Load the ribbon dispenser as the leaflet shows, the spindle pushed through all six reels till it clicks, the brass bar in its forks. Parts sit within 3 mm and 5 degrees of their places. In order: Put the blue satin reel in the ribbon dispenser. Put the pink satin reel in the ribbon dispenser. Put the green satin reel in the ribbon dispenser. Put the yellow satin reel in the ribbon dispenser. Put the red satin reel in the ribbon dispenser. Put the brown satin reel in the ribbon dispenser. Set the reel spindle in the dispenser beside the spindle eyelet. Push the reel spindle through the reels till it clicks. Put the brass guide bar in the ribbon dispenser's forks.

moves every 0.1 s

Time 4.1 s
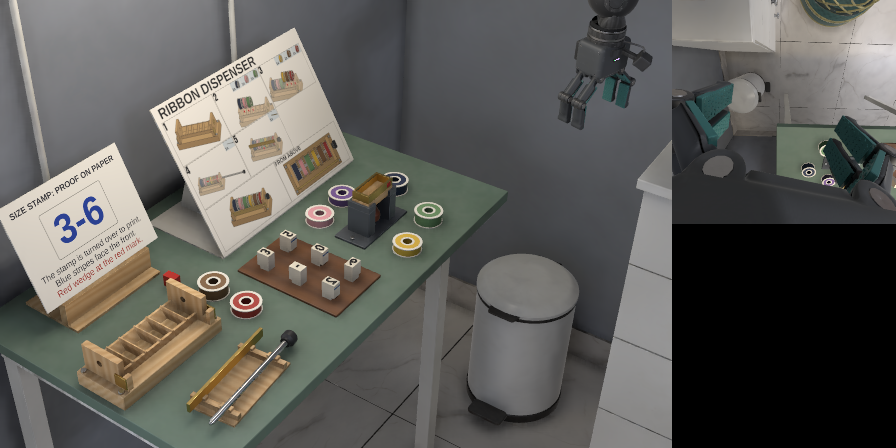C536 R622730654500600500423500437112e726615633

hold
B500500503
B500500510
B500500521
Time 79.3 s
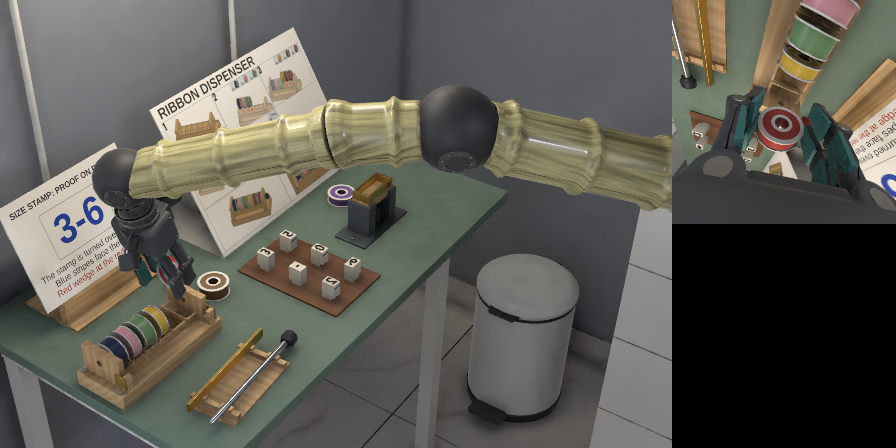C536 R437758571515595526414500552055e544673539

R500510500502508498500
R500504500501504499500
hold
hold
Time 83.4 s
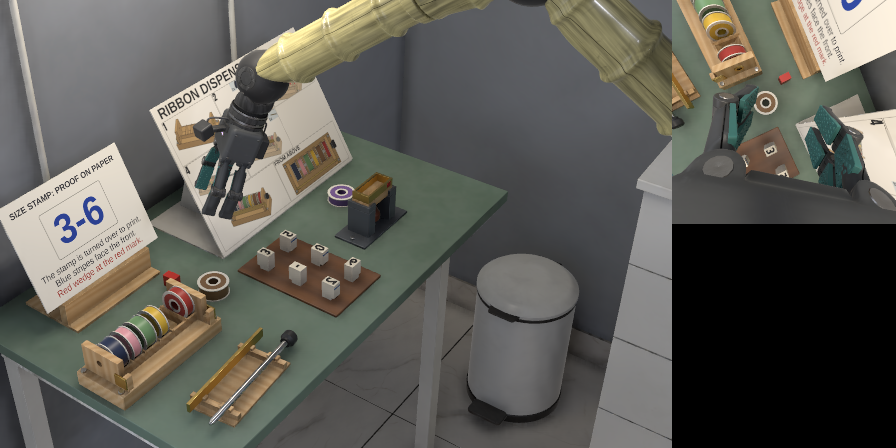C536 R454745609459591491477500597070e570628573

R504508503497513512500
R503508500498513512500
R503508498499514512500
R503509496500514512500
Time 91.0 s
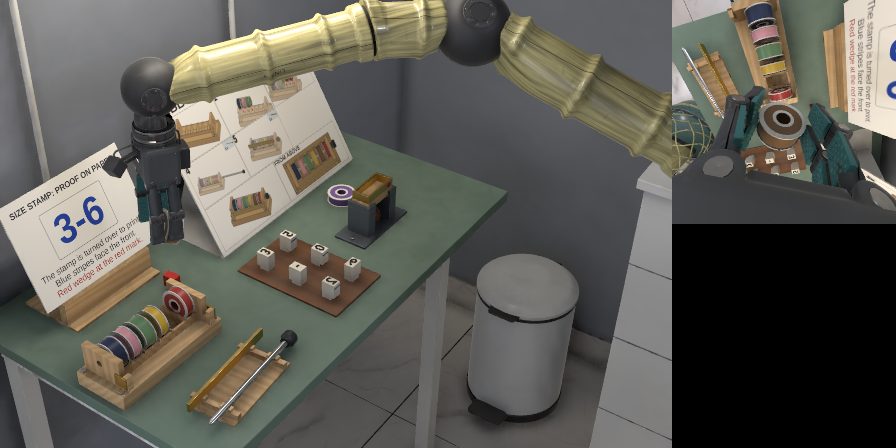C536 R437734576497600498459500591055e556663600

R495514487506485490500
R495517487507485491500
R496519488507485491500
R497523488508485491500
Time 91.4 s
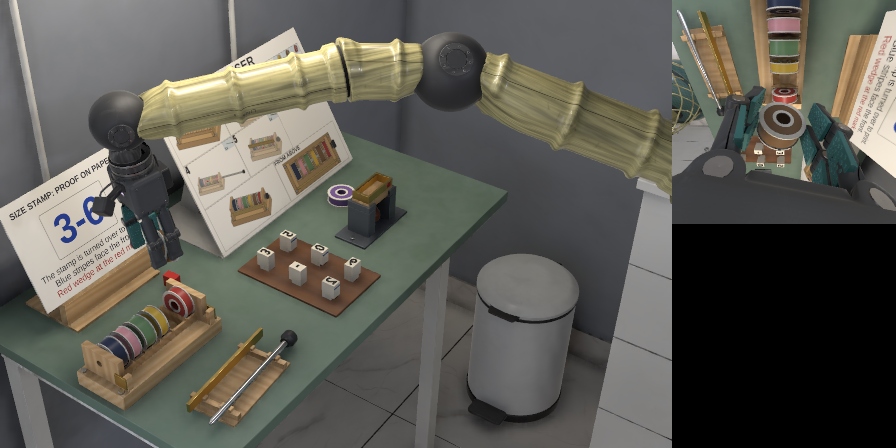C536 R434742570512599510437500578055e547674584

R497527489508484492500
R498531491508484493500
R498533494507486494500
R499528496506490496500
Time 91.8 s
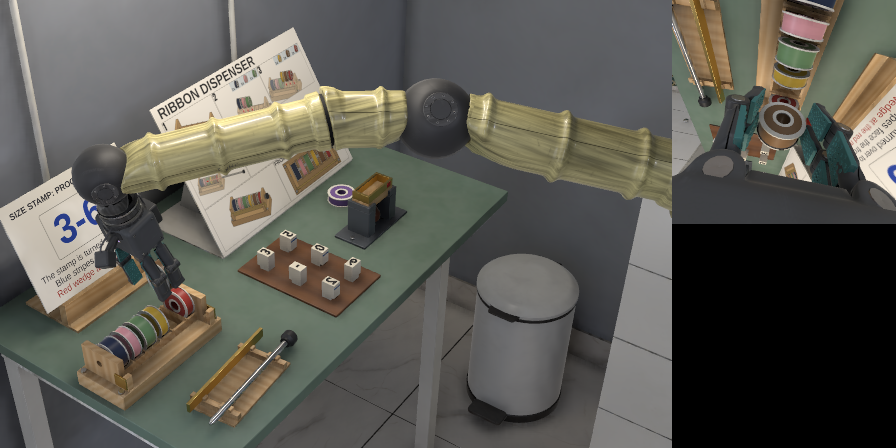C536 R433756566519595523422501562055e541686571

R500521498504493498500
R501510500502496499500
R501503499
R500500499
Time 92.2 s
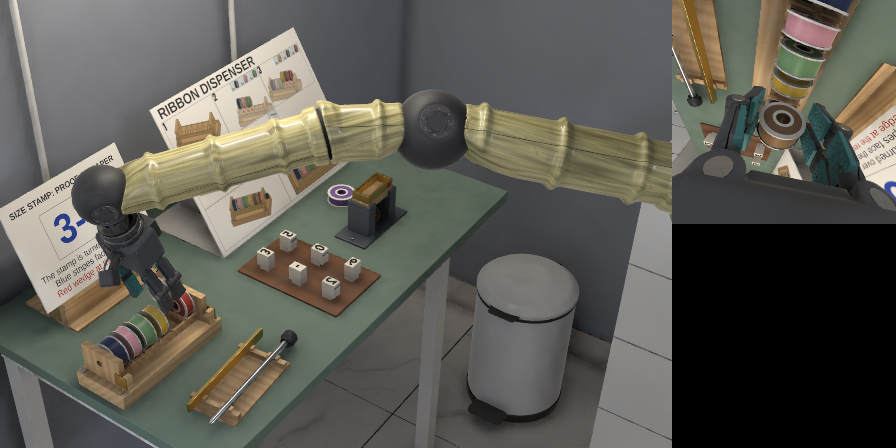C536 R433760566519594527419500558055e540689569

hold
R500500500
R501504501498500502500
R501509503496500504500
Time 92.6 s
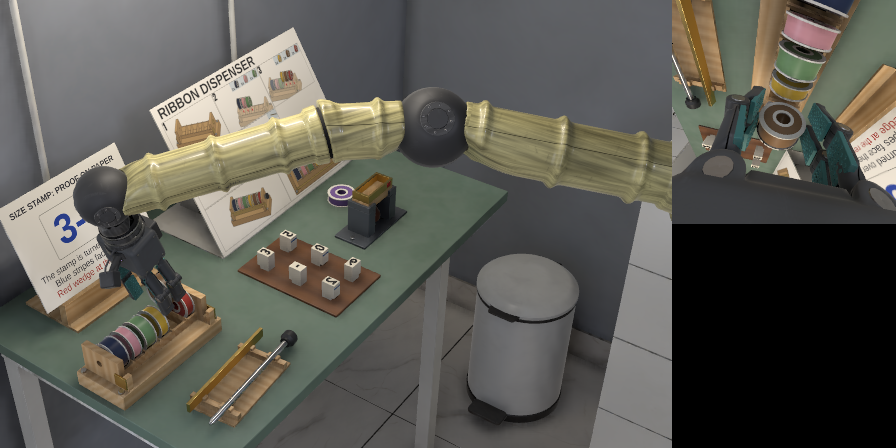C536 R433762566518595525419500558055e540689570

R501515502496500503500
R500518500
R500517498e500505499
R500512500
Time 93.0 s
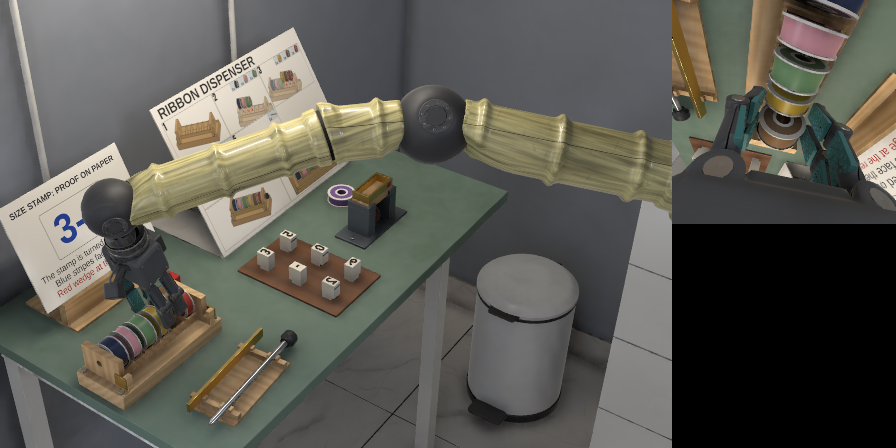C536 R433769566516596523419500558055e541690574

R501508501
R501509501
R500510500500501500500
R500513500
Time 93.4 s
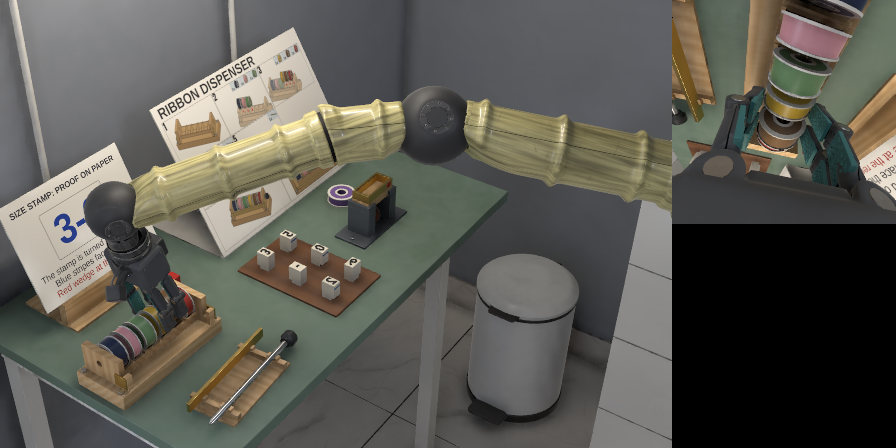C536 R433770567515596522419499559055e541691574

hold
R500508500
hold
hold
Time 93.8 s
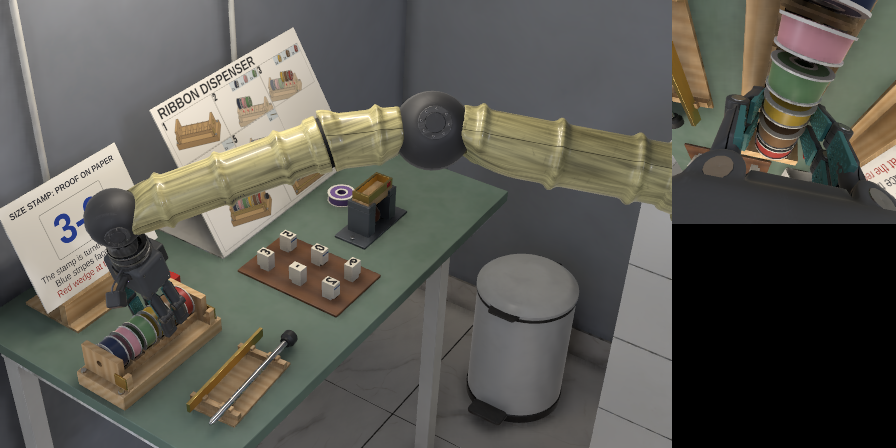C536 R433773567516596522419500559055e540692574

R500502500500500500510
hold
R500501500
hold
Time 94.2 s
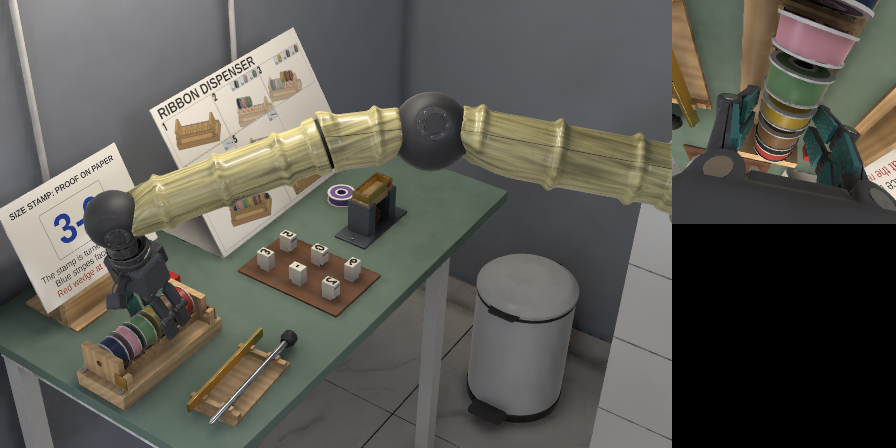C536 R433774567516596522419500559065e540693574

R500492499
R500483499
R500471499500499500504
R501461500
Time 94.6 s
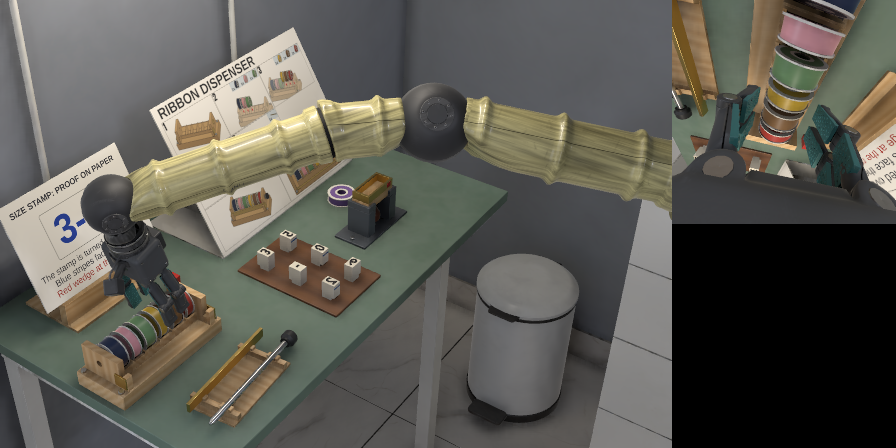C536 R433765566516596522419500558069e541689574

R507458496499499500484
R515460488498498501500
R526472482497497502463e518454525
R537490478496497503500
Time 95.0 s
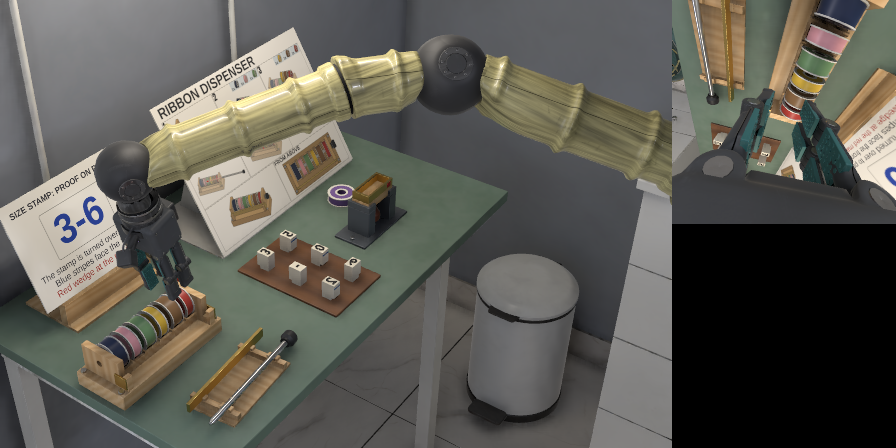C536 R441751561512597520417499555032e546673581

R543506477495497503500
R543515478494498503500
R543520480493499503500
R543522482493499503500
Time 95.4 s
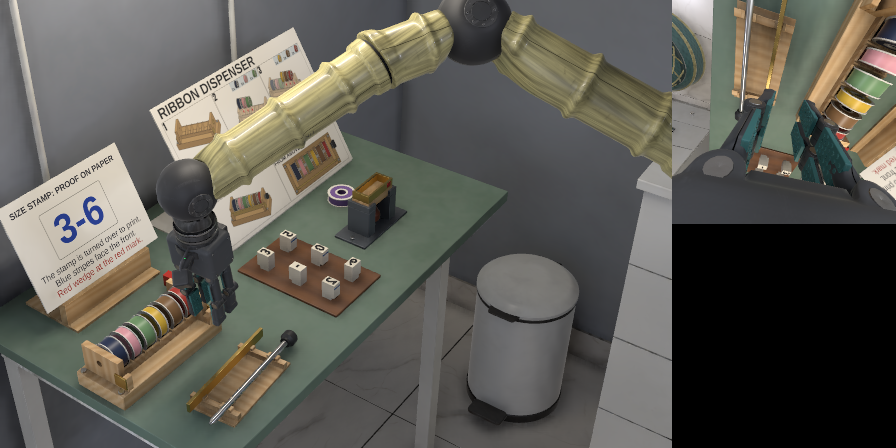C536 R460758552506599513415498553032e556661596

R540524484492499503500
R535526486492499503500
R528526490493500503500e510500521
R516521494494500502500
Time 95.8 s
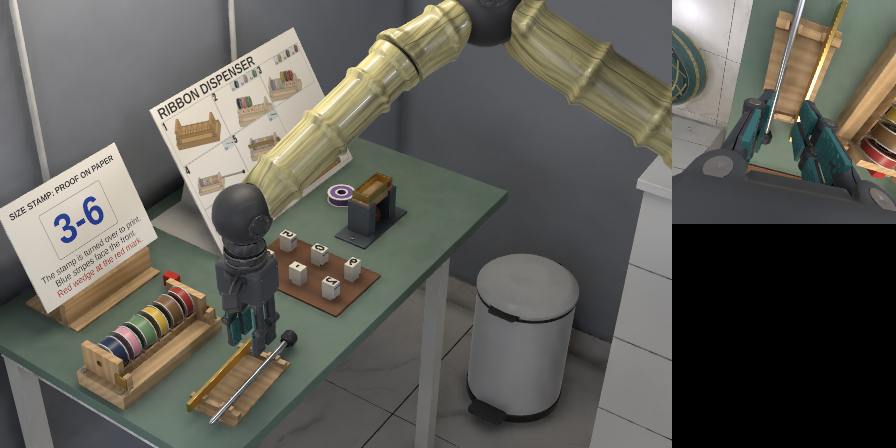C536 R473768547500600503414499552032e561659607

R508513497496500501500
R503507499498500500500
hold
hold
hold
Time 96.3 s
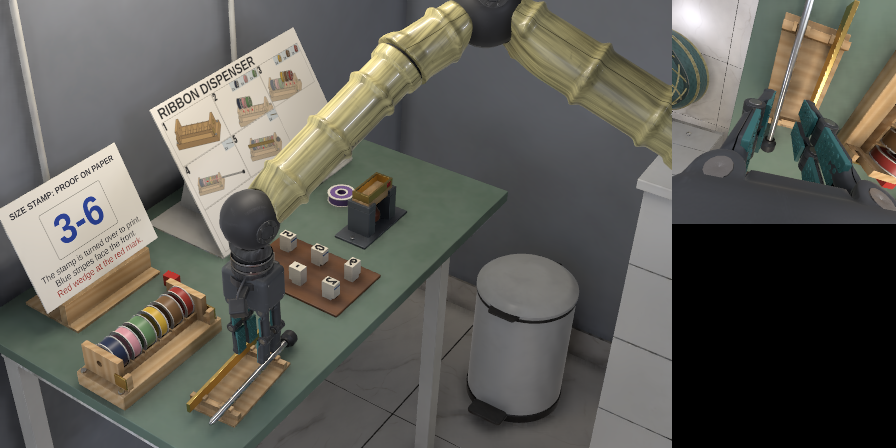C536 R474771546500600500414500552032e562660610

R500500499
hold
R500500499
R500500499
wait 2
R502508499500499500500
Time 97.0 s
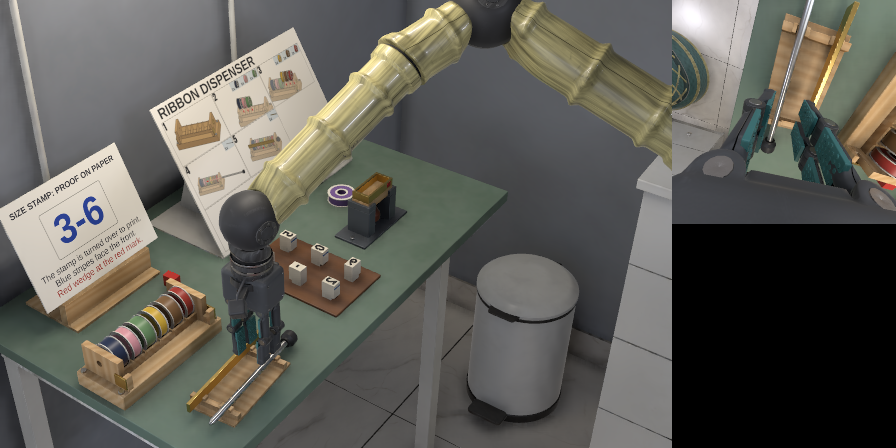C536 R474771546500600500414500552032e562661609

R503517499500499500497
R503522499
R502521499500499500496
R502518500
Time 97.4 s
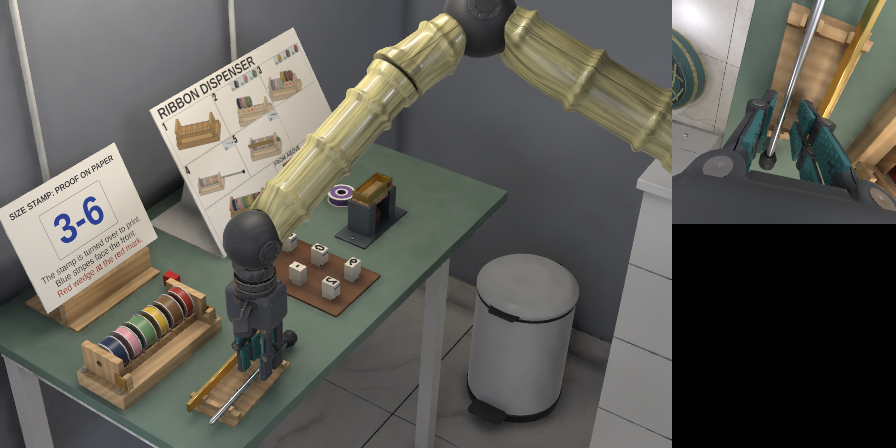C536 R475780546500600500414500550027e560664609

R501513500
R501508500
hold
hold
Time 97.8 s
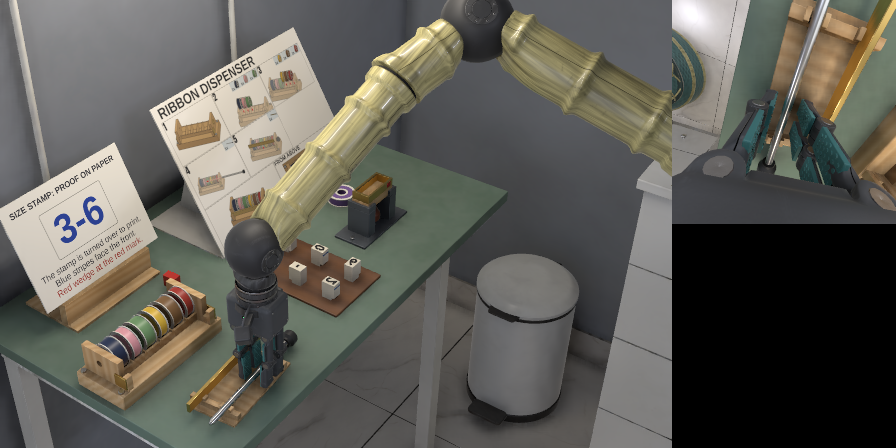C536 R475783546500600500414500550027e559666609

R500499499500500500472
R500499499
hold
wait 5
R501498500
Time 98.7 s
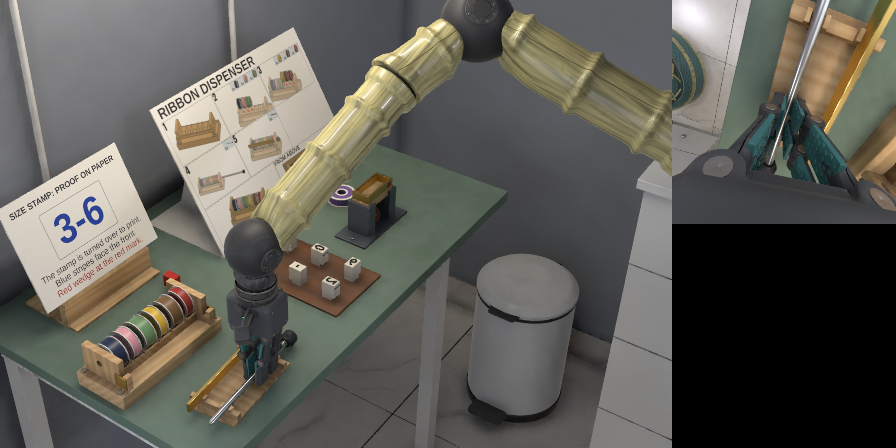C536 R475783546500600500414500550009e559666609

hold
hold
hold
R500489500
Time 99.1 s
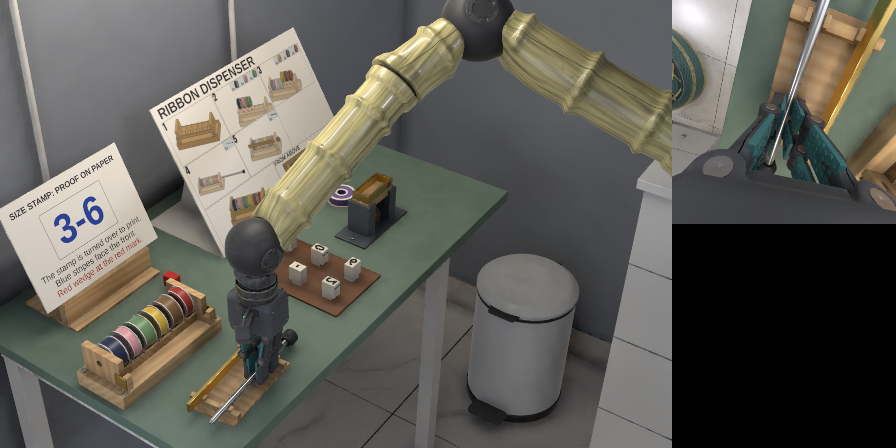C536 R476783546500600500414500550009e559666609

R500477502
R501467509500502500500
R500462518501503500500
R499462528
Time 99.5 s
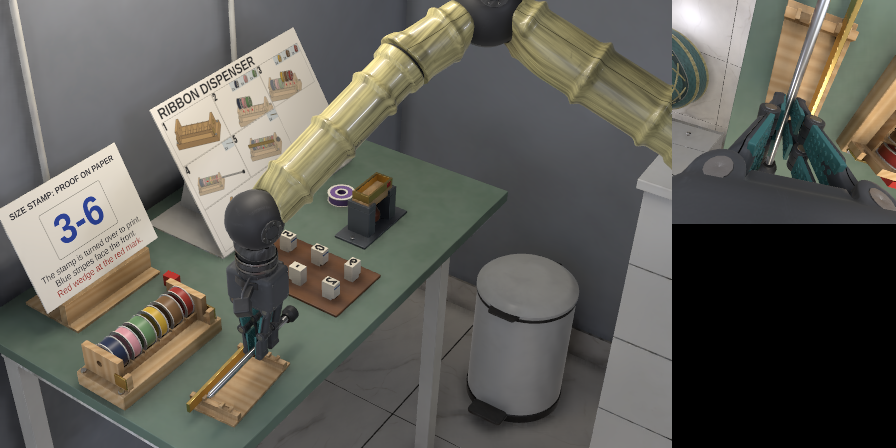C536 R476770550500600500415500552009e564660613

R497465536501502499500e518486518
R496469541e518489519
R495472542501502499500
R494476544501502500500
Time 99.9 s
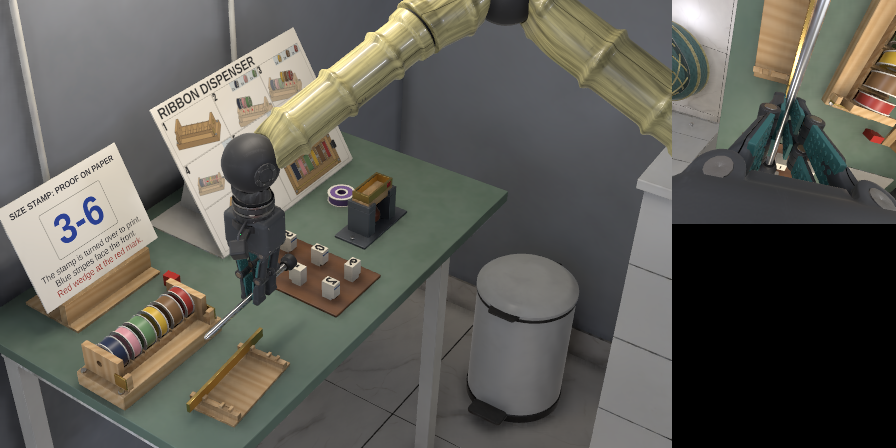C536 R474757567501600501416500554009e572656621

R493480546501502500500
R493485549501502499500
R491489550
R490498549501501500500
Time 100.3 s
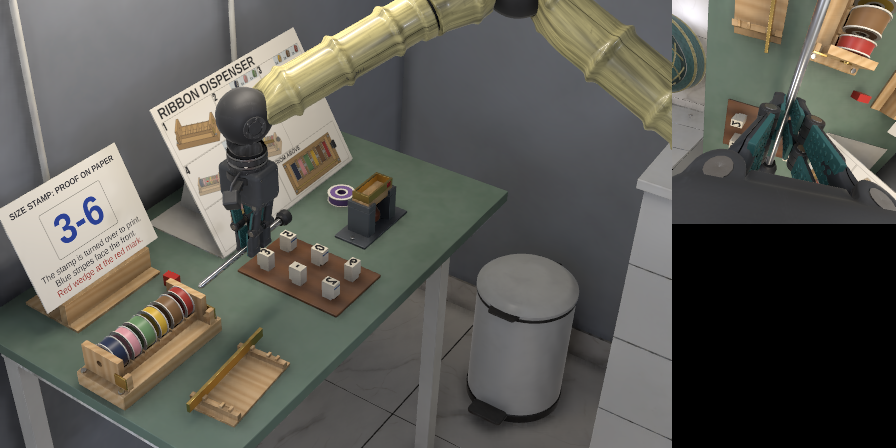C536 R471750588502600501417501556009e577657630

R490506548502501500500
R491518543502501500500
R492528537501501500500
R494536526501501500500
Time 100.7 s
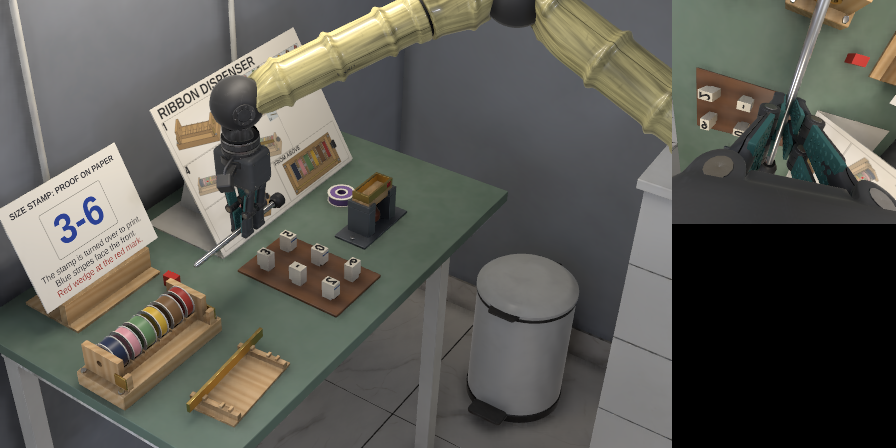C536 R467757607502600503418500558009e577664634

R496538516501501500500
R498531507
R500520501e495507498
R501509499e498500497
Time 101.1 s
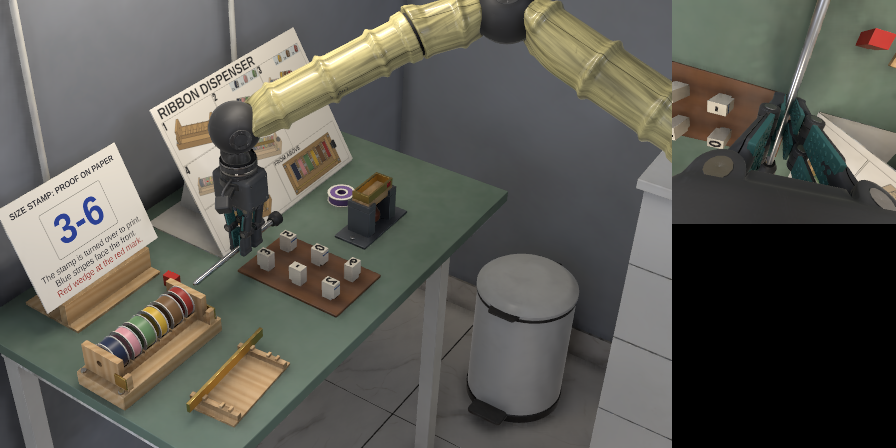C536 R466771612503600503419500558009e575671634

R500502498e499499498
hold
hold
R497499494
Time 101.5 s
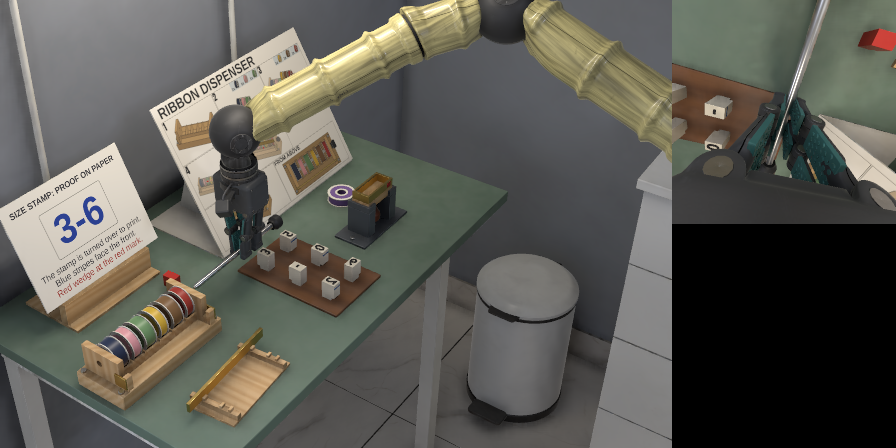C536 R466772612502600504419500558009e574671634

R494500489
R492500487
R492500486
R489500482
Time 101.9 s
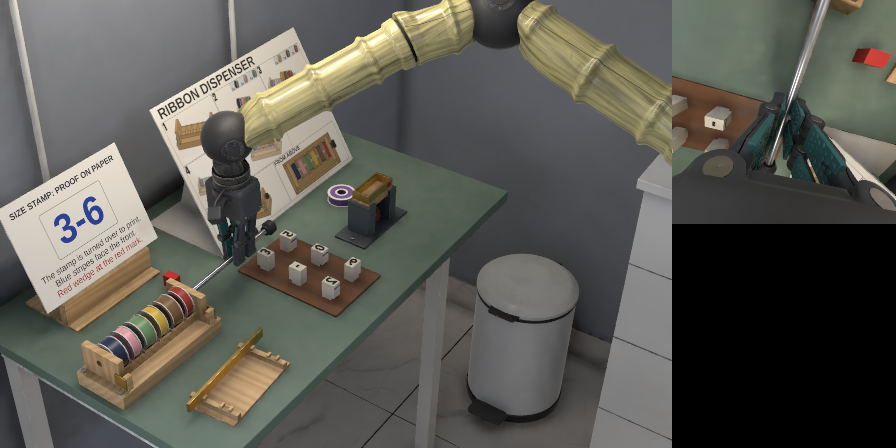C536 R463772607503600504419500558009e570671630

R484500476
R482500473
R482500473
R482500473499500502500
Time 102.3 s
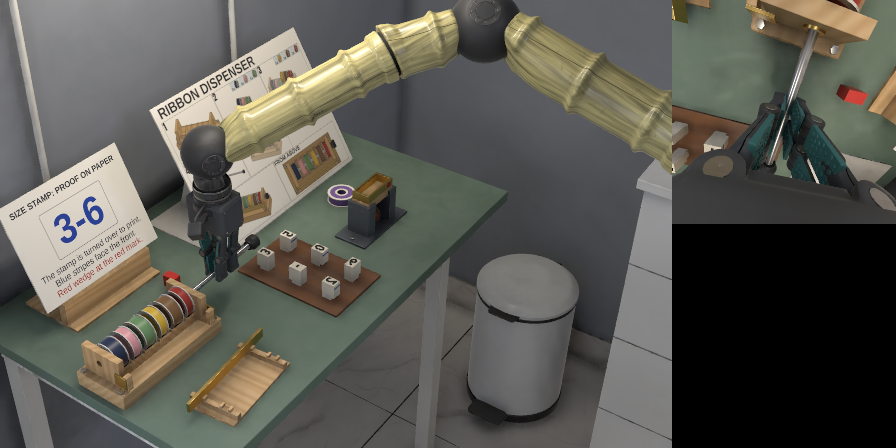C536 R455773597503600504419500558009e563674621

R482500473
R485499477
R488498481
R494498489
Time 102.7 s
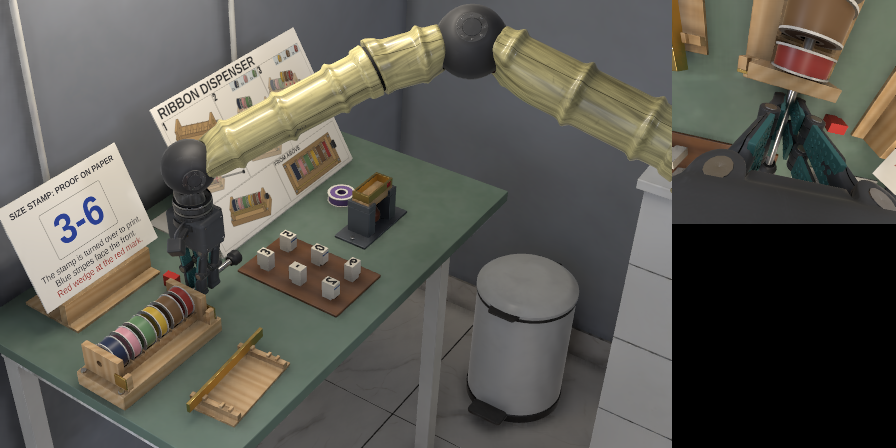C536 R448774587502600503419499559009e558676613

hold
hold
hold
R501498500499500500533
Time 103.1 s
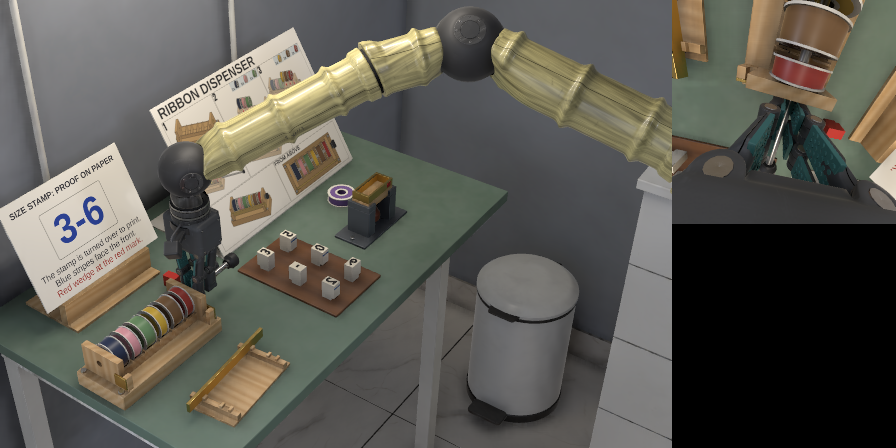C536 R448774586501600503419499559009e557676613

hold
R501499501
hold
hold
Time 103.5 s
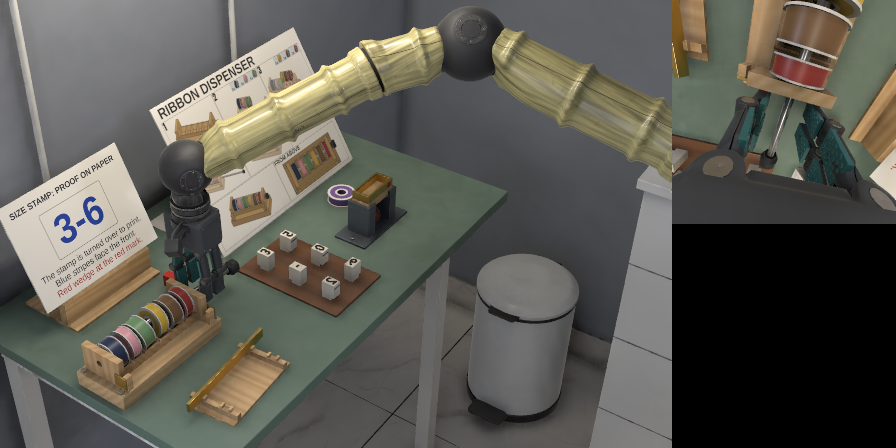C536 R448774587501600502419500559042e557677613

hold
R503499503
R509500511
R515500520
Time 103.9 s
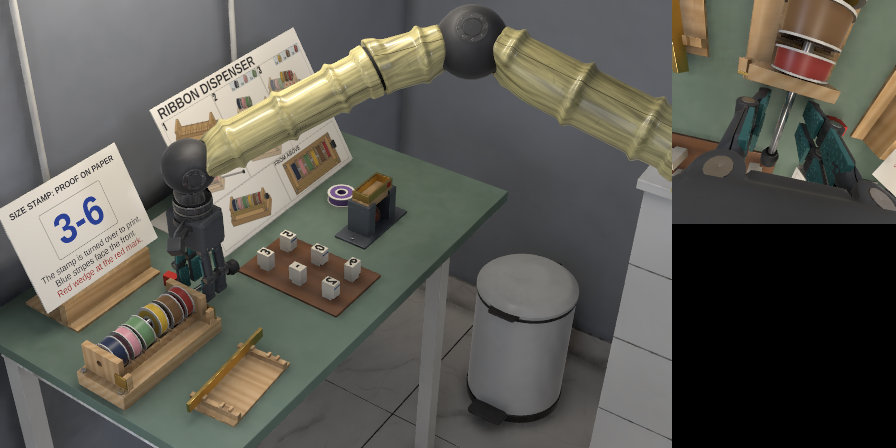C536 R449774589501600502419500559042e559676615

R519500527499500501500
R521500530
R522500530
R519500526500500500500
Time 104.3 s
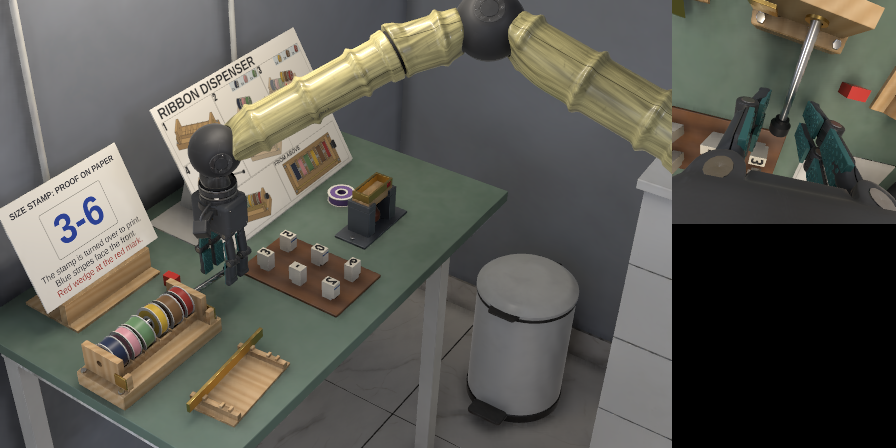C536 R458774601500600501419499559042e567674627

R514500519e514495515
R508500510499500500500
R504499505
hold
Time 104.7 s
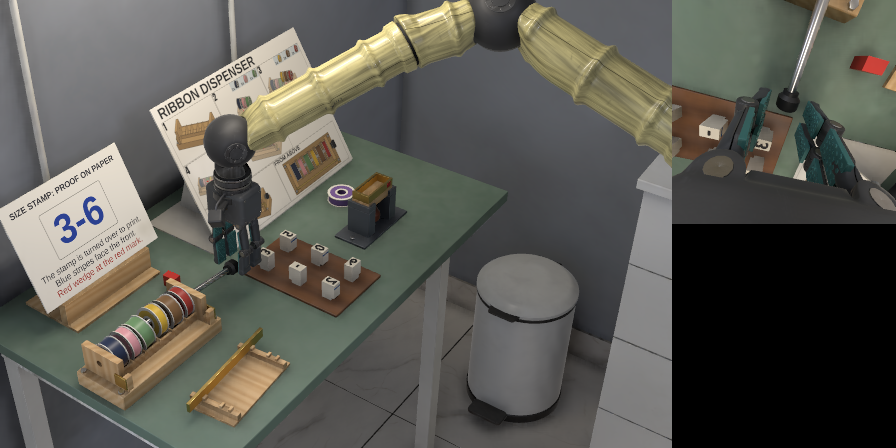C536 R462774607500600500419500558042e572673632

hold
hold
hold
hold
R499500497
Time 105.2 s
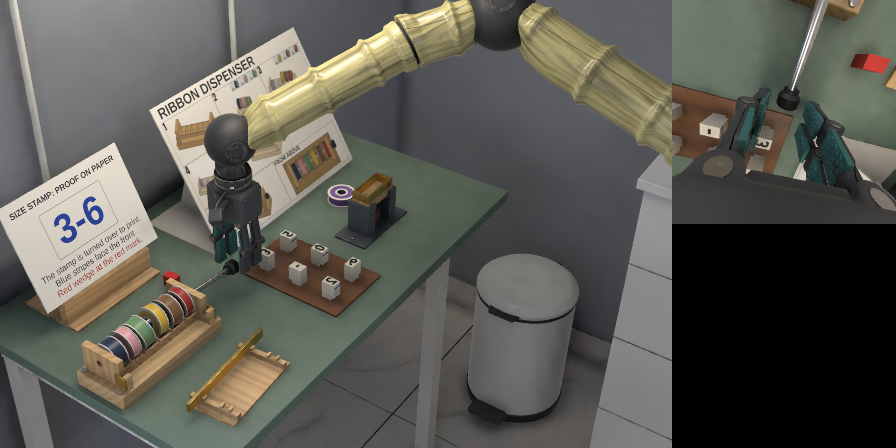C536 R463774607500600500419500559042e572673632

hold
hold
hold
R501502500501500500494
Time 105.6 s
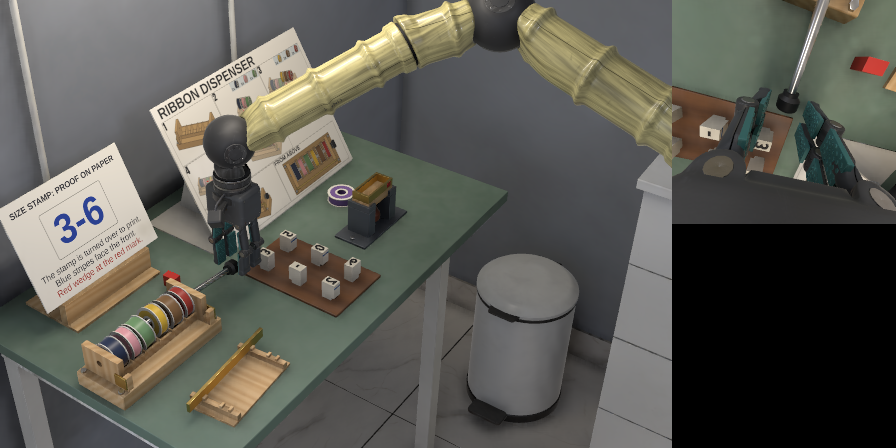C536 R462774606500600500419500559042e571673632

R500505500501500500460
R500504499500500500460
R501501500500500500469
hold
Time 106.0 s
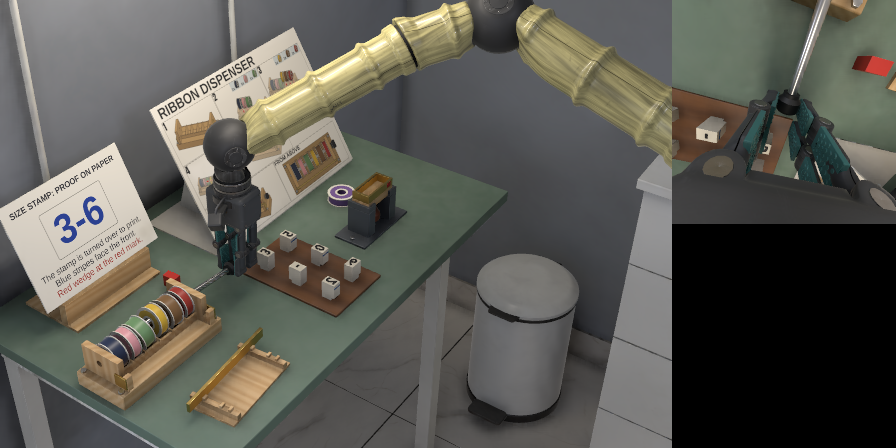C536 R462776607500600501419499559024e571674632

R501499499
R500494498
R498488496
R492489488
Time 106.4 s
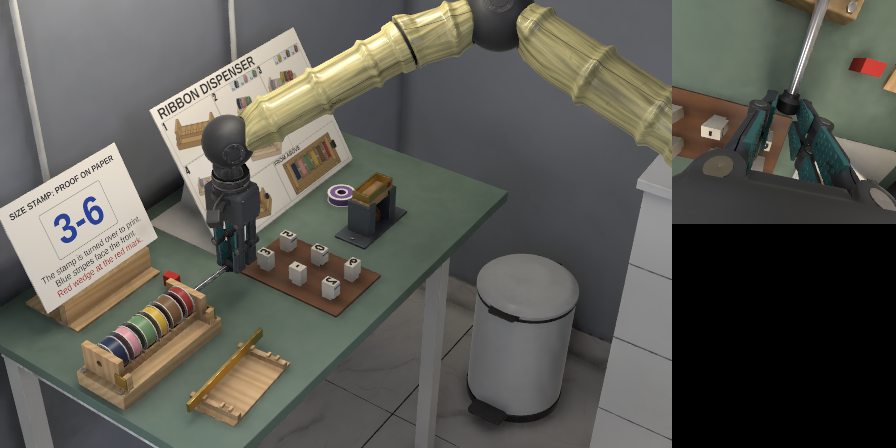C536 R461773606500600501419499559024e571673631

R486494479
R482500474
R482501473
R485502476
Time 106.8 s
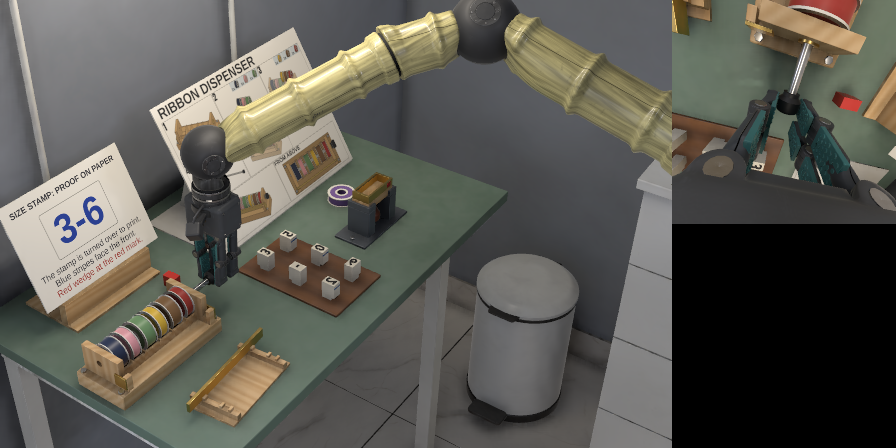C536 R454773595500600501419500559024e564674623

R488501482
R493501489
hold
R500500499
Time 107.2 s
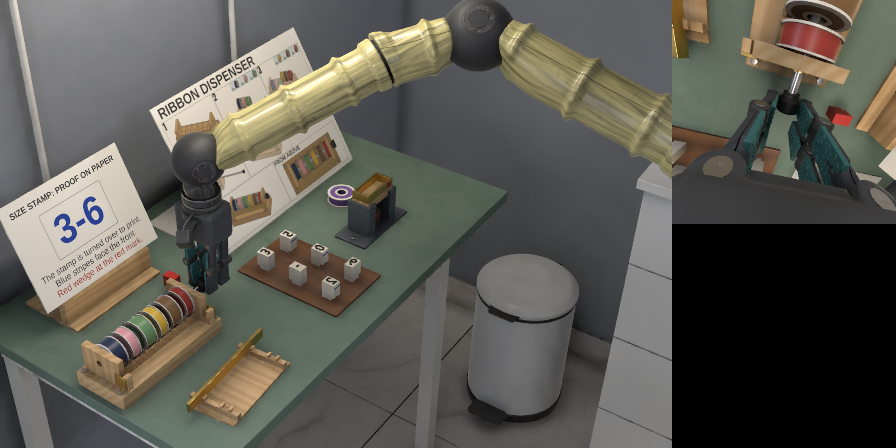C536 R451773591500600501419499559024e561675619

hold
hold
R500500498
R499500497
R497500496
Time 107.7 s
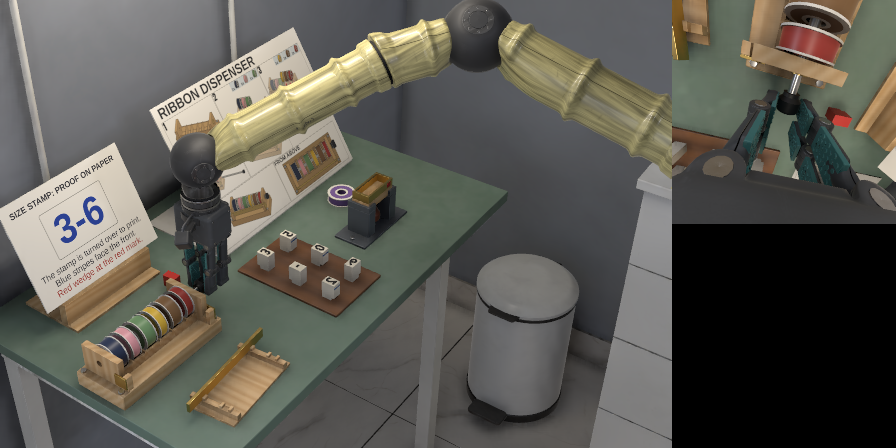C536 R451773591500600501419499559024e561675618

R497500495500499500500
R496500494
R497500495
R498500497
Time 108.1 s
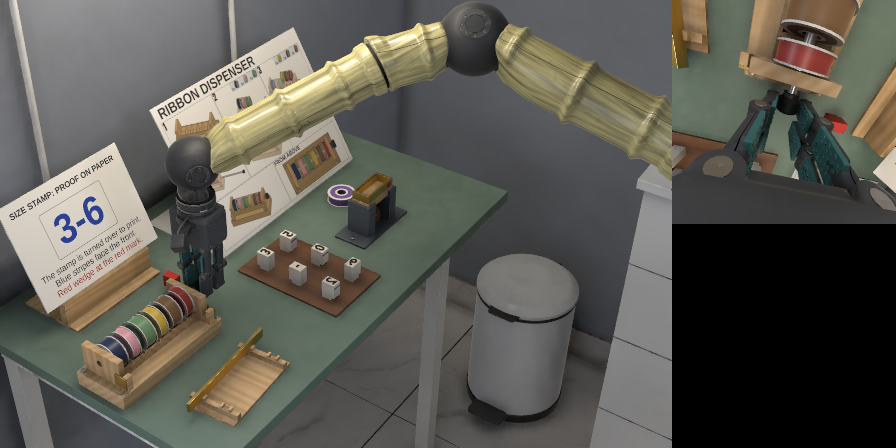C536 R449773589500600501419499558024e559676616

hold
R500500498
hold
R500500498
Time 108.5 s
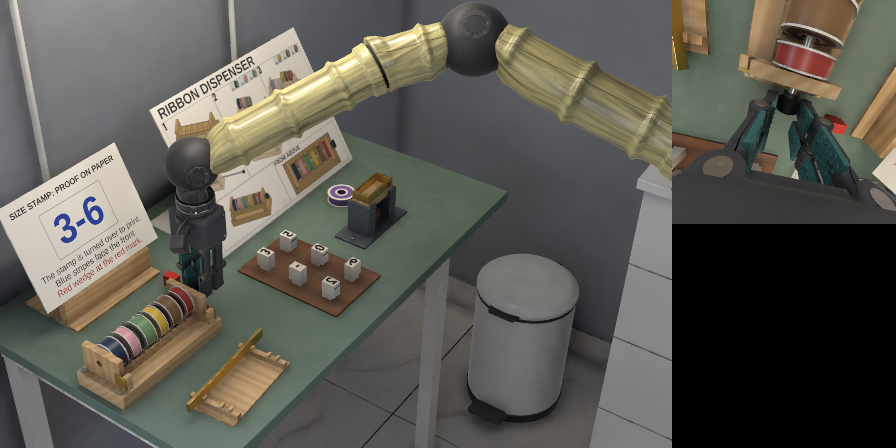C536 R449773588500600501419499558024e559676616

R497500495
R495500491
R494500490
R494500490
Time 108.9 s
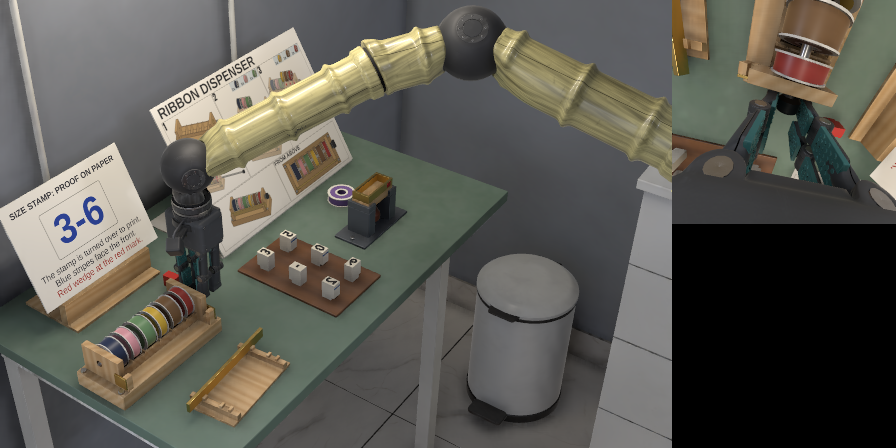C536 R448773587501600502419500558024e558677614

R494500490
hold
R498501496
R501501500
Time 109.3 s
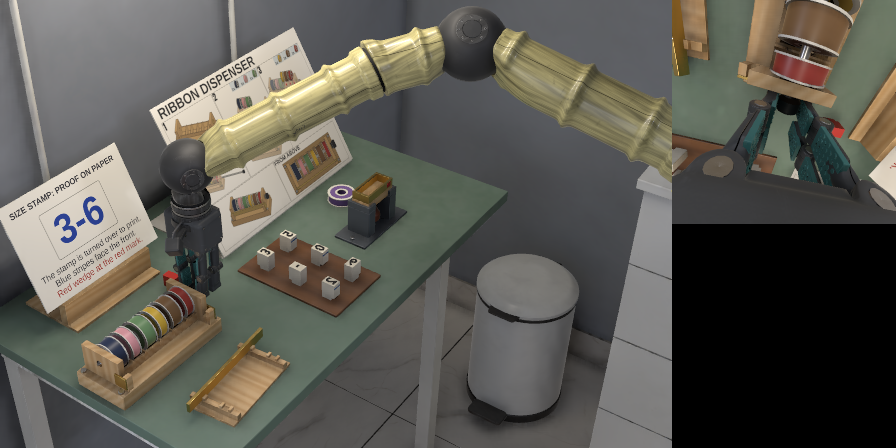C536 R448773587501600502419500558024e558677613

R502501500
R501500500
R501500500
R501500500
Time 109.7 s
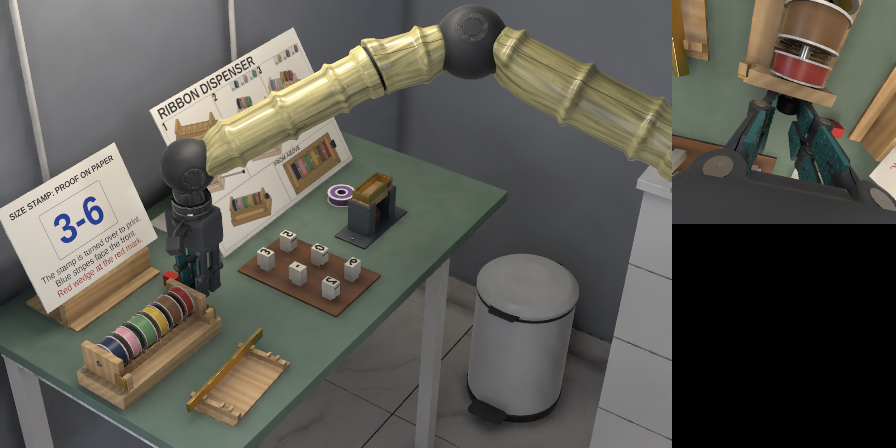C536 R448773587500600501419499558024e558677615

R501500500500500500515
R501500499
R499497498
R499487499
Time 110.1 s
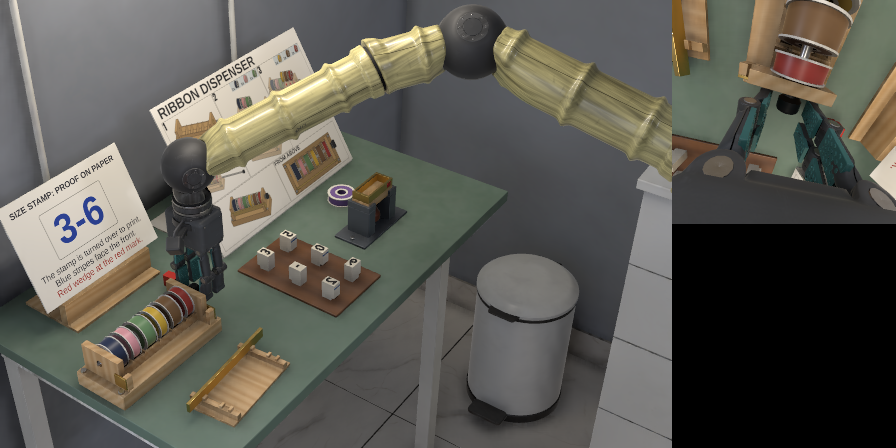C536 R448772587500600501419500558040e558677615

R501476500
R502465500e507482500
R502458497500499500497e507479498
R502460483500498500500e504480493
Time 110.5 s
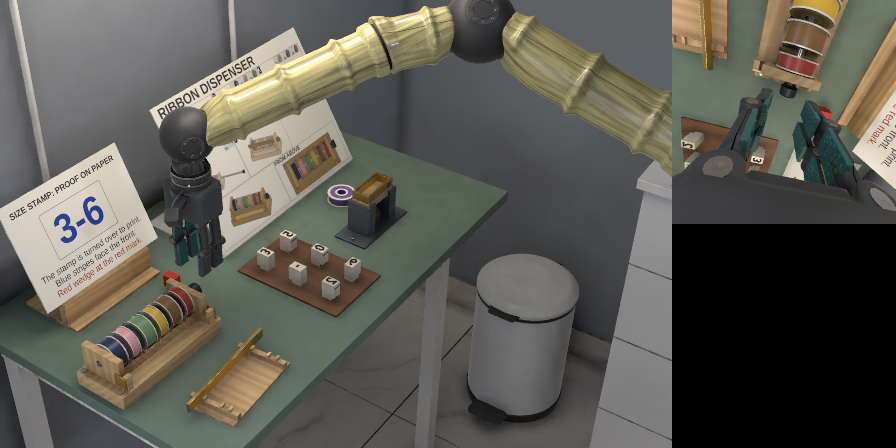C536 R449757586500600501418499558037e561670615

R502468467500497500496e499483487
R503484456500497500500e495488482
R506498453500497499500e494493482
R508509452500497499500e493496482
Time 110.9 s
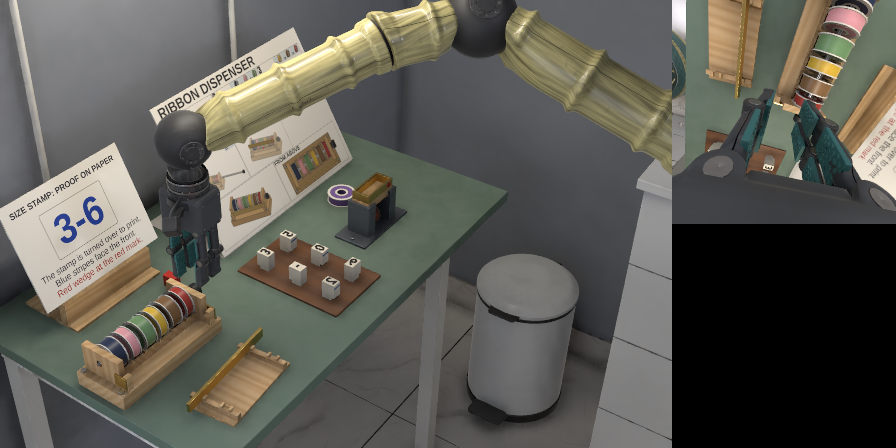C536 R450752567500600501416500554033e560664608

R509514453499498500500
R511518453499498500500
R513521455
R513523459500499500500
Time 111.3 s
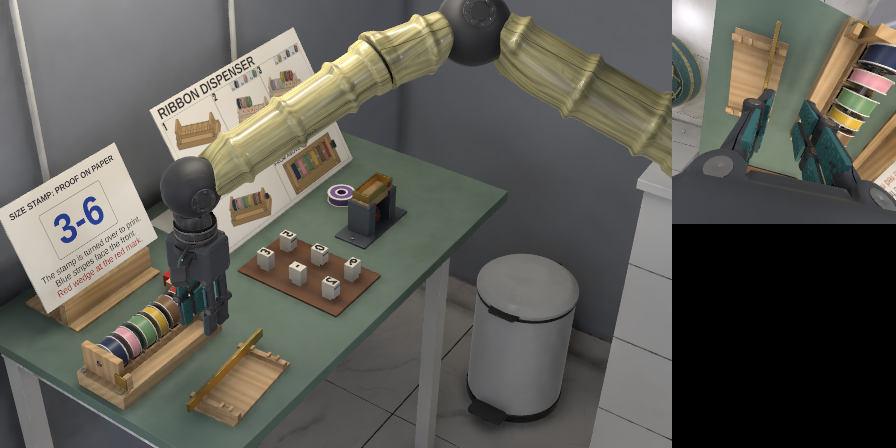C536 R455760548500600501414500552033e556664601

R512524466500499500500
R509520476
R506515487499499500500
R503508495
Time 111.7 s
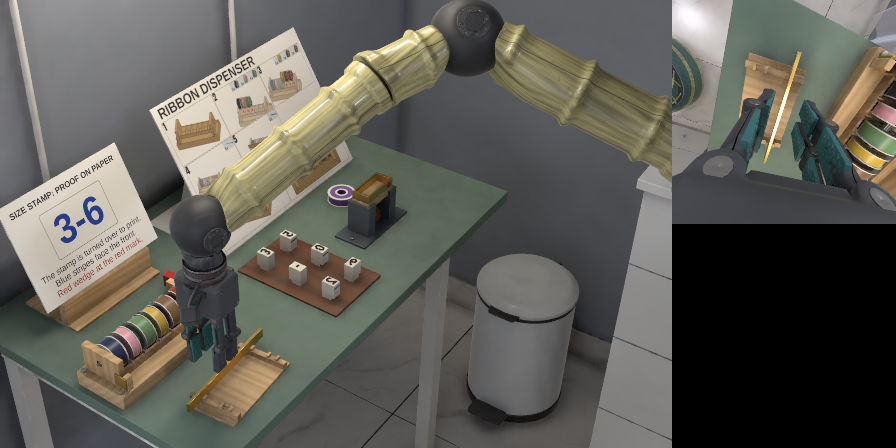C536 R458768539500600500414500550033e554666597

hold
hold
hold
hold
R501500501
